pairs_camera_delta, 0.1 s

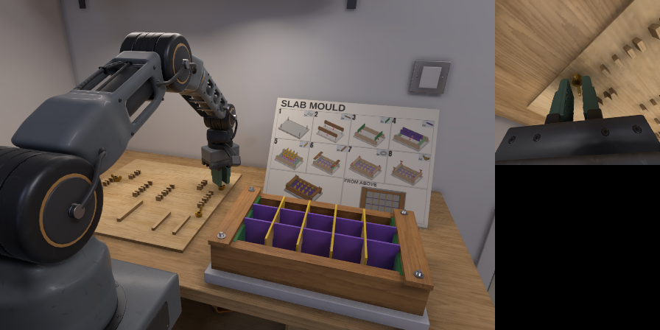R -77 41 973, -2 92 39, -80 23 -56, 16. Base. Camera 463, 1 -92 -39

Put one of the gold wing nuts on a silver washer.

position x=+0 y=+9 z=+4 rotation rx=+0.1 ry=+0.0 rz=+0.0 | base forward=+0 left=+0 turn_left=+0.0
